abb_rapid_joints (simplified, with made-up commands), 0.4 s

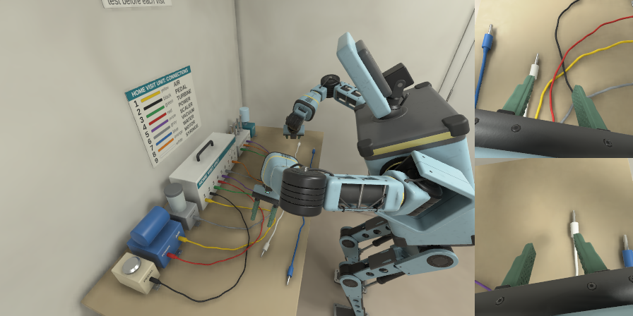R joints 135 45 -119 116 74 -104 -31, 472 -341 86, 11 -63 -77, -99 -17 0, 56. L joints 140 36 -125 115 80 -101 -25, 472 309 86, 12 65 -75, 99 -17 1, 56. Torso joints 402. Base. Camera 305 816 729, 35 -75 -56, -93 -37 -9
T_ROB_R: MoveAbsJ [135.2,44.5,-119.0,116.4,74.3,-104.3,-30.9], v10, fine, tool0;
T_ROB_R: g_MoveTo 56.3;
T_ROB_L: MoveAbsJ [139.5,36.1,-124.9,115.3,79.8,-100.7,-25.2], v10, fine, tool0;
T_ROB_L: g_MoveTo 55.6;
Set_torso [401.5];
Set_base [0.0,0.0,0.0];

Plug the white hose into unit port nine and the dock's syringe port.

T_ROB_R: MoveAbsJ [133.1,47.2,-119.5,118.3,76.5,-106.9,-21.8], v100, fine, tool0;
T_ROB_L: MoveAbsJ [137.9,39.2,-125.6,117.0,82.3,-102.6,-16.9], v100, fine, tool0;
Set_base [0.1,0.0,0.0];
